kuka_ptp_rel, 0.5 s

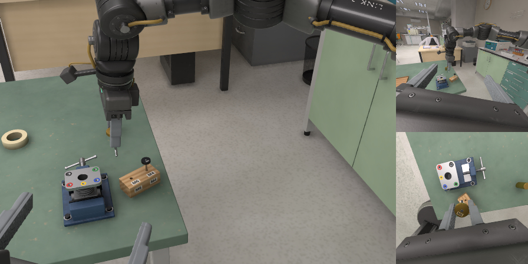R joints 100 10 -115 47 -73 24 -88, 697 -204 157, 8 7 -99, 61 -79 -1, 29. L joints 47 56 -28 119 -40 24 -112, 499 171 365, 21 -97 -7, -96 -20 -18, 110. Torso joints 744. Camera 300 404 686, 27 -76 -59, -94 -34 2

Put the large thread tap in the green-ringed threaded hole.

R: PTP_REL {A1 -3.41, A2 -13.07, A3 -22.52, A4 -20.02, A5 8.89, A6 23.52, A7 -4.18}
R: GRIP(0.0)
L: PTP_REL {A1 0.12, A2 -0.12, A3 -0.06, A4 0.21, A5 -0.06, A6 -0.29, A7 0.11}
